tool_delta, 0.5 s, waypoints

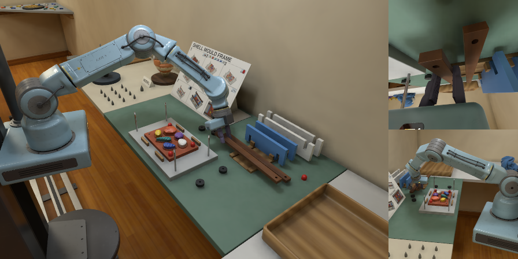R 133 612 881, 25 89 -38, 84 0 55, 23. Base. Camera 657, 0 55 84, 100 0 0

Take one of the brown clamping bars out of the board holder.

R494500490500500500477 B500500500
